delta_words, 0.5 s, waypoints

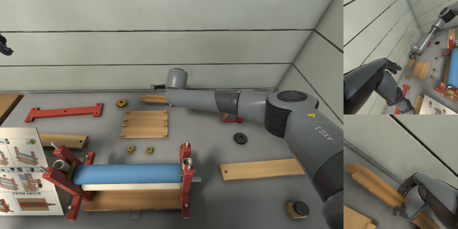R 5 569 576, 0 100 0, 3 0 100, 36, tips 16 17 124, 26 69 124, 6 70 124, -15 69 121. L -349 155 243, 1 100 1, -57 1 -82, 96, tips 17 13 122, 29 -106 123, 6 -107 125, -18 -107 121. Base. Head 0 50. Camera 600, 0 77 64, 100 0 0

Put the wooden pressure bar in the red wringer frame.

R up 32 tipaway 0 close 15t504533491i498482495m500491497r500496500 L near 1 B500500500
